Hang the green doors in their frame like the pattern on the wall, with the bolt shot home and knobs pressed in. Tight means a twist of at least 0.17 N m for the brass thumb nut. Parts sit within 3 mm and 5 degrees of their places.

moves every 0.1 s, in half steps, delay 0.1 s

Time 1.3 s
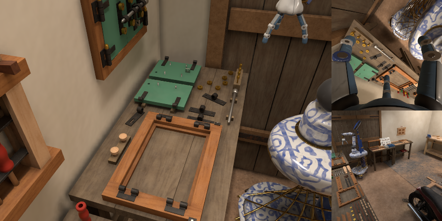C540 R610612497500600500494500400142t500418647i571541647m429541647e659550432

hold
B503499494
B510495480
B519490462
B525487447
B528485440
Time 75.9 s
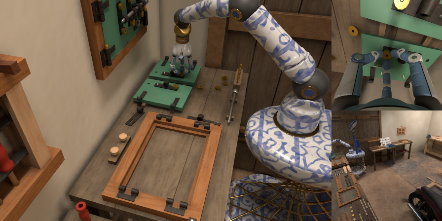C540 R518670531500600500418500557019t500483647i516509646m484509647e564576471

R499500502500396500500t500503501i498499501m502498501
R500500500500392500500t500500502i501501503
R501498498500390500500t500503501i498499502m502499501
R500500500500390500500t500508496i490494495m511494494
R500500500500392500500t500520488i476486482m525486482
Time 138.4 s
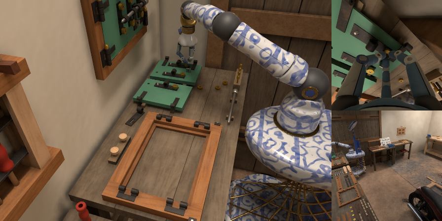C540 R525670553500600500600500506008t500489646i511507647m489505647e553594477

R500500500500378500500
R500500500500378500500
R500500500500378500500
R500500500497380500500e515490510
R500500500498380499500
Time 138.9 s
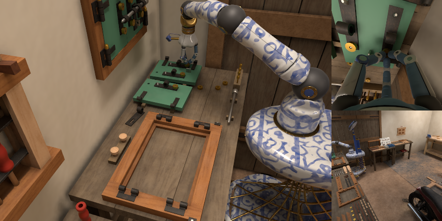C540 R525670552500600501548499588007t500489646i510506647m490506647e557590479

R500500500500380500500
R500498500499378502500
R500498500499378502500
R500500500500380500500
R501500498500380500500e515492510
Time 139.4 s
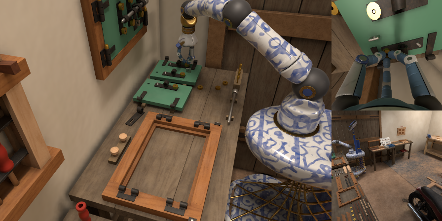C540 R525670553500600500442500582007t500489646i510506647m490506647e561586483

R500500500500378500500
R498500499500378500500
R500498500500380500500
R500498500500380500500t500499500
R500500500500378500500
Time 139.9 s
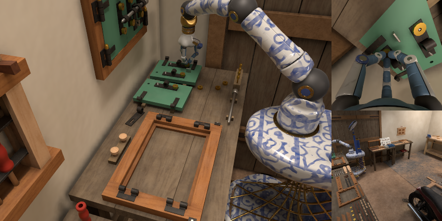C540 R525670552500600500401500485007t500489646i510506647m490506647e566584486

R500500500498378499500
R500500500498378499500e514496512
R500500500500380500500
R500500497499380502500
R501500498499380502500
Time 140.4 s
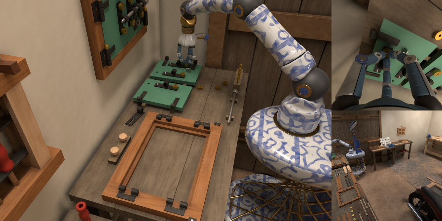C540 R525670553500600500470500404007t500488646i510506647m490506647e571582490

R500500500500386500500
R500500500500428500500
R500500500500474500500
R500500500
hold
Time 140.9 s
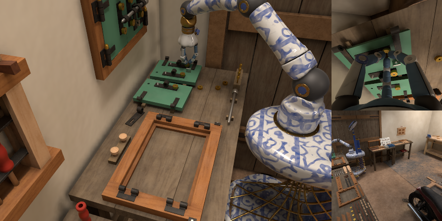C540 R526670552500600500545500411007t500488646i510506647m490506647e575582493

R500500500
R500508500
R500514500500508500500
R500512500500550500500
R500510500500594500500
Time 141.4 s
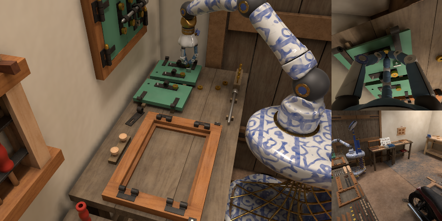C540 R526671552500600500531500405007t500488646i510505646m490506646e574582493

R500510500500616500500i499501500e477506480
R500510500500622500500e473508479
R502510501501624498500
R502510501500624497500m500500501
R502510501498624499500t500501501
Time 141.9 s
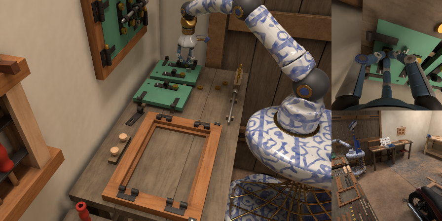C540 R525671552500600501439500421007t500488646i510505646m490506646e570583489

R502510501500624500500t500501500i500502501
R503510500500622500500t500501500m499499501
R501510498498622499500
R501510498498624499500
R501510498498624499500m499498501e472518484
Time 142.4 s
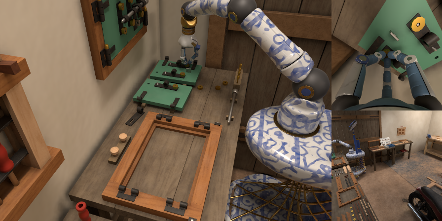C540 R525671553499600500402499520007t500488647i510505646m491507646e565584485

R501510498498624499500
R501510498498622499500m498497501
R501510498498622499500
R501510498498624499500
R501510498498624499500
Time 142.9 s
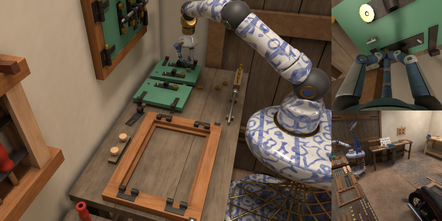C540 R525671553500600500474499597007t500488647i510506646m491507646e560588482

R501510498500624500500e476522487
R500510500500622500500m497497501e478522486
R498510499500622500500e481522489
R498510499500624500500e481522489
R498510499500624500500t500501499i501503501m497498501
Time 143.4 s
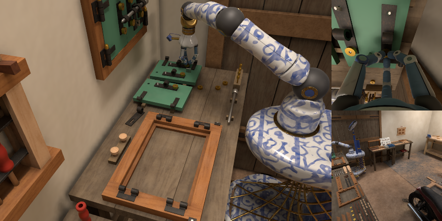C540 R526671553500600500575500566007t500488647i509505646m491506646e555592478

R498508499500622500500
R500508500500624500500
R499508502500624500500t500502499i501503502m496498501
R499508502500614500500i502503502e485524493
R499500502500574500500
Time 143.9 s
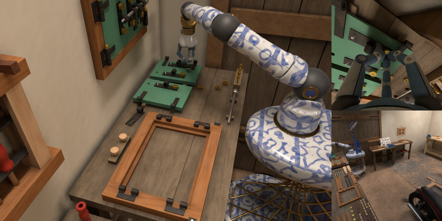C540 R526671552500600500592500461007t500488647i509506646m490505646e551597476

R497494500500520500500
R500492500500456500500m499500501
R500494500500406500500t500499501i501500500m502502500
R500498500500384500500i500498499
R500500500499380502500m502501499e512484505
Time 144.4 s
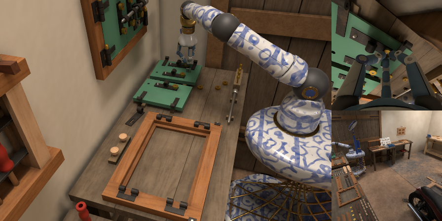C540 R525670553501600500599499485009t500489646i511508648m488505647e552596476

R500500500499380502500
R500500500500378500500
R500500500500378500500i499500500
R501498498500380500500
R500500500499380502500e513488509
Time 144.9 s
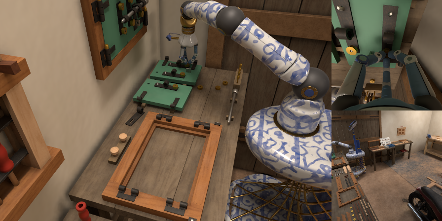C540 R525670552500600500558500582008t500488647i510506647m490505646e555592478

R500500500499378502500
R500500500500378500500
R500498500500380500500
R500500500500378500500
R500500500500378500500
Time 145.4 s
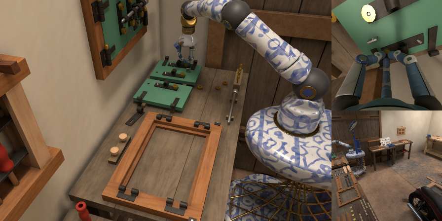C540 R525670553500600500452500588007t500488647i510506647m490505646e560587481

R501500498498380499500
R498498499498380499500e515494513
R500500500500378500500
R500500500499378502500
R500498500499380502500
